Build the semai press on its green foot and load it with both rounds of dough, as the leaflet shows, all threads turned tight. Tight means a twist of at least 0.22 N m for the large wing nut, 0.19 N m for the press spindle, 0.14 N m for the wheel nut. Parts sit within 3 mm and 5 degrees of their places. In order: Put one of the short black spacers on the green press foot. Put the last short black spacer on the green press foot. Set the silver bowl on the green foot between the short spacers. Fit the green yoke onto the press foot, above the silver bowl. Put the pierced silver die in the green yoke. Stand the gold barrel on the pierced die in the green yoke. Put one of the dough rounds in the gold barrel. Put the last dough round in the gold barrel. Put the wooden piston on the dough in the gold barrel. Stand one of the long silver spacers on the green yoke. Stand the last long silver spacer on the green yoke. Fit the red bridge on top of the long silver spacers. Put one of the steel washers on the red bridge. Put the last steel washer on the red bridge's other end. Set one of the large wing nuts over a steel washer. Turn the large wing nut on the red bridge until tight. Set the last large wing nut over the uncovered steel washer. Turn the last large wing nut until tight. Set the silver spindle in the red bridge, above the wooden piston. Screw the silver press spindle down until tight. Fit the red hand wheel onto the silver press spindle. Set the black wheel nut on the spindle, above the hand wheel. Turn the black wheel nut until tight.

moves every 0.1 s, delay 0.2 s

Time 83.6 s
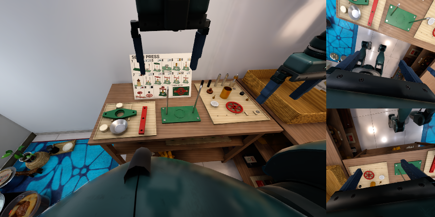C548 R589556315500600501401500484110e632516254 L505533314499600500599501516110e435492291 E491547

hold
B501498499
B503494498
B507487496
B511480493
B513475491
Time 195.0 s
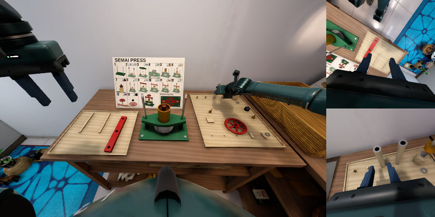C542 R591596400502564577600500498035e614538290 L436544308500600500404500473051e378515270 E502542

hold
hold
R499500500
hold
R499500500
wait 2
R501504506
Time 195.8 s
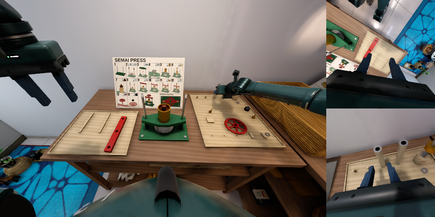C542 R591596400502564577600500498035e614538290 L436544308500600500404500473051e378515270 E502542

R502508513
R502510517e486503512
R502510518e484505513
R502508517e484506513
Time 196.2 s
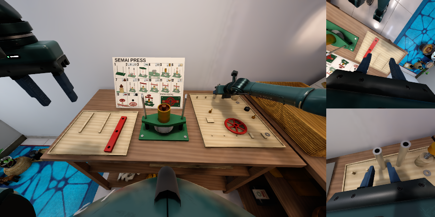C542 R591598403502564577600500498035e612539292 L436544308500600500404500473051e378515270 E502542

R501507513
R501503507
R500501502
hold
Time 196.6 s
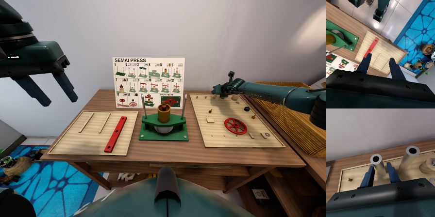C542 R592602410502564577600500498035e606542298 L436544308500600500404500473051e378515270 E502542

R500500500500500500465
hold
R500500500
hold
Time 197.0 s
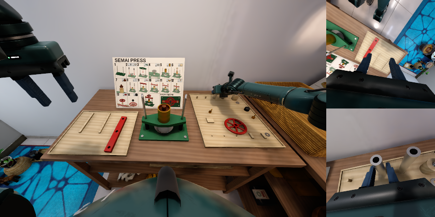C542 R592602410502564577600500498026e605542298 L436544308500600500404500473051e378515270 E502542

hold
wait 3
R500492500
R500483500
R500476500
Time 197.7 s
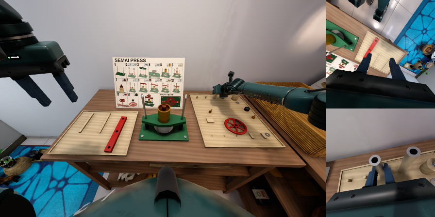C542 R592602410502564577600500498019e605542298 L436544308500600500404500473051e378515270 E502542

R498475498
R490472492500499500500
R480470483
R470470474500498500500e513478487
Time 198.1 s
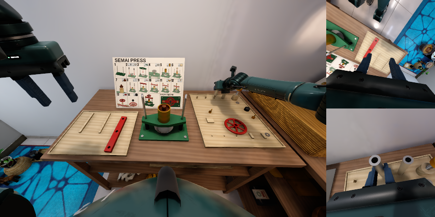C542 R591593409502564577600500498019e607538297 L436544308500600500404500473051e378515270 E502542

R461472468
R457473465500498500500
R457473465500498500500
R457473465500497500500
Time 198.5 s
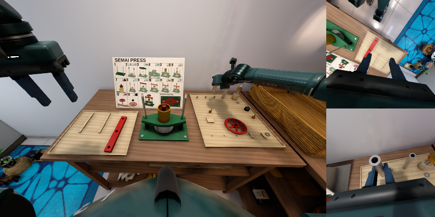C542 R579580399500564577600500500019e612530292 L436544308500600500404500473051e378515270 E502542

R457473465500497500500e500484496
R457473465e496482499
R456473465499498501500e493481501
R457473465499497500500e490481503
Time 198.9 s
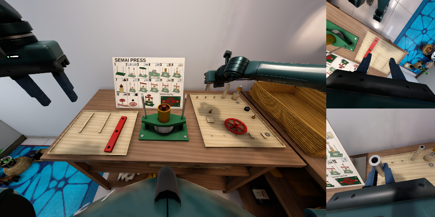C542 R561568384497564577600500504019e614524288 L436544308500600500404500473051e378515270 E502542

R457473465500497500500e487482505
R457473465500498500500e484480506
R457473465500498500500e480478507
R457472466500497500500e477477507
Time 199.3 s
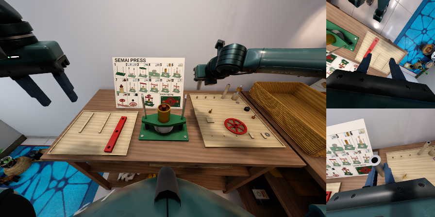C542 R542556369494564577600500507019e610516289 L436544308500600500404500473051e378515270 E502542

R457473466e474475506
R457474466500498500500e470474506
R455476466500497500500e466475506
R451482469e460477507
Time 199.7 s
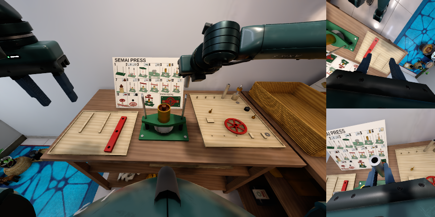C542 R526546356492564577599500510019e600505292 L436544308500600500404500473051e378515270 E502542

R448490473500498500500
R444499479500497500500
R443507483500497500500
R446513487500497500500
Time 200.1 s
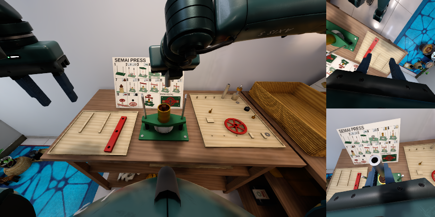C542 R502537340490564576599500514019e583496296 L436544308500600500404500473051e378515270 E502542

R453513490e454500504
R466510493
R479506496500499501500
R489503498
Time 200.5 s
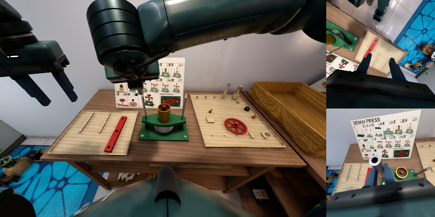C542 R480541334487564576598499517019e560495299 L436544308500600500404500473051e378515270 E502542

R495501499500499500500
hold
hold
hold
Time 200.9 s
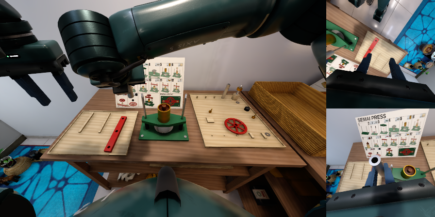C542 R473543333486564575598500518019e554495299 L436544308500600500404500473051e378515270 E502542

hold
R500500500
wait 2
R506501507
R511502514500500501500
R515502518499500501500
R515502517499500501500
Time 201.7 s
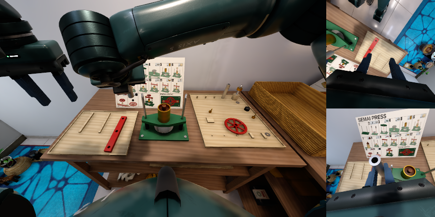C542 R474543334486564576598500519019e555495300 L436544308500600500404500473051e378515270 E502542

R512502514
R508504510
R504505507
R501507504
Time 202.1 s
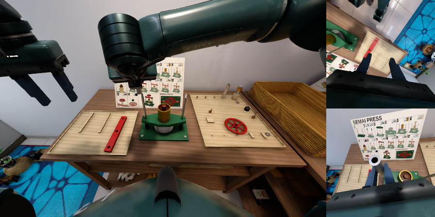C542 R480544341485565575598501519019e562498301 L436544308500600500404500473051e378515270 E502542

R500508502
R500509500
R500506500
hold
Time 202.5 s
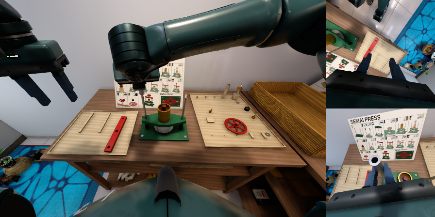C542 R481547343485565575598501518019e563500302 L436544308500600500404500473051e378515270 E502542

hold
hold
R500510500
R500521500
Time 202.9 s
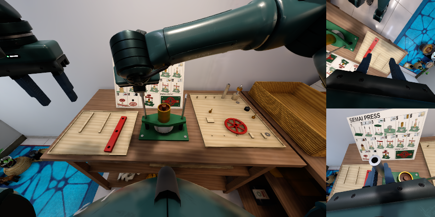C542 R481549343485565575598501519019e563500303 L436544308500600500404500473051e378515270 E502542

R500534500e495512507
R500543500e493516509
R500547500e492521510
R500545500e492522509
